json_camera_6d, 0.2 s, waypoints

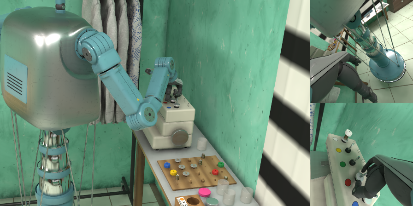R 82 -12 2018, -6 92 40, 63 -27 73, 18, tips 18 24 107, 17 69 108, 7 44 67. L -517 34 2173, -13 88 45, -61 -43 67, 96, tips 15 12 123, 21 -106 124, 4 -106 125. Base. Camera 1752, 6 -92 -40
{"right": {"position": [0.082, -0.012, 2.018], "rotation": [-0.775, -0.294, 0.560, 0.630, -0.275, 0.727], "gripper": 0.018, "thumb": [0.018, 0.024, 0.107], "index": [0.017, 0.069, 0.108], "middle": [0.007, 0.044, 0.067]}, "left": {"position": [-0.517, 0.034, 2.173], "rotation": [-0.781, 0.188, -0.595, -0.611, -0.428, 0.666], "gripper": 0.096, "thumb": [0.015, 0.012, 0.123], "index": [0.021, -0.106, 0.124], "middle": [0.004, -0.106, 0.125]}, "base": [0.000, 0.000, 0.000]}

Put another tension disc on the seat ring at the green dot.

{"right": {"position": [0.083, -0.030, 2.010], "rotation": [-0.775, -0.294, 0.560, 0.630, -0.275, 0.727], "gripper": 0.018, "thumb": [0.018, 0.024, 0.107], "index": [0.018, 0.069, 0.108], "middle": [0.007, 0.044, 0.067]}, "left": {"position": [-0.517, 0.034, 2.173], "rotation": [-0.781, 0.189, -0.595, -0.611, -0.428, 0.666], "gripper": 0.096, "thumb": [0.015, 0.012, 0.123], "index": [0.021, -0.106, 0.124], "middle": [0.004, -0.106, 0.125]}, "base": [0.000, 0.000, 0.000]}
